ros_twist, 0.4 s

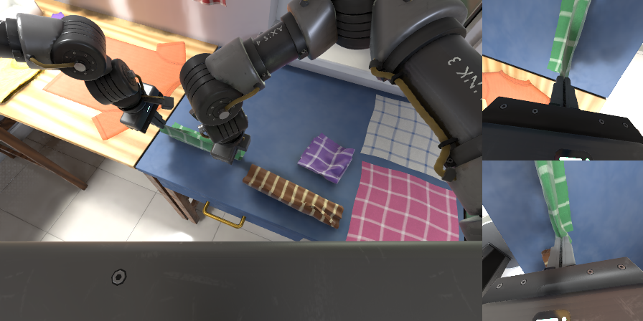R 440 18 868, 27 -7 -96, 89 -36 28, 2. L 524 229 867, 24 -13 -96, -89 36 -27, 2. Base. Head 0 62. Camera 115 0 1411, 47 0 -88, 0 -100 0

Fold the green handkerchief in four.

right_twist: {linear: {x: -0.067, y: 0.029, z: -0.065}, angular: {x: -0.07, y: -0.12, z: 0.00}}
right_gripper: {position: 0.004}
left_twist: {linear: {x: -0.066, y: 0.029, z: -0.068}, angular: {x: -0.06, y: -0.12, z: -0.01}}
left_gripper: {position: 0.004}
cmd_vel: {linear: {x: 0.000, y: 0.000}, angular: {z: 0.000}}
head: {pan: 0.00, tilt: 0.00}
